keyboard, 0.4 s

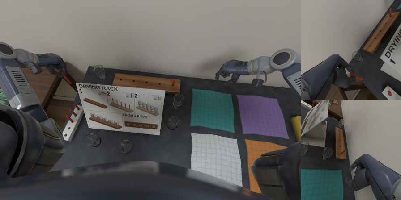R 345 549 366, 1 100 0, -76 0 65, 14, tips 15 26 124, 15 68 126, 6 44 74, -10 40 66, -21 39 59. L -434 548 411, -4 100 -3, -49 -4 -87, 1, tips 15 -34 124, 16 -56 126, 6 -45 65, -10 -42 58, -22 -41 52. Base. Head 6 64. Camera 801, 0 90 43, 100 0 0

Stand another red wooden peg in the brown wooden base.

L> d27 f1 w45 e15 l2 x1
